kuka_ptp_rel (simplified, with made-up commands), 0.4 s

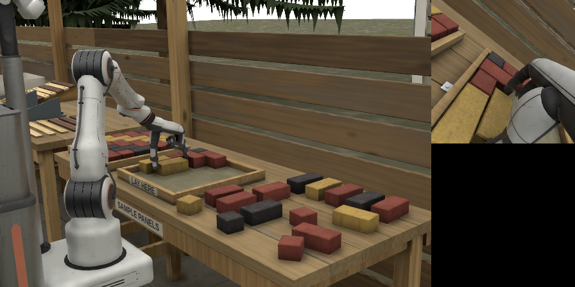R joints -48 14 106 -66 48 71, 556 394 67, 13 -1 -99, 99 1 13, 81, tips 23 -4 177, 21 133 179, 9 64 89, -15 61 79, -31 59 72. Torso joints 352. Base. Camera -466 -1337 630, 56 79 -25, 81 -59 -3

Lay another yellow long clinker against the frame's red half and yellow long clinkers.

PTP_REL {A1 1.29, A2 1.85, A3 -2.15, A4 -1.73, A5 -0.99, A6 0.71}
GRIP(68.9)
SET_thumb({thumb_x -0.2, thumb_y 1.2, thumb_z 0.3})
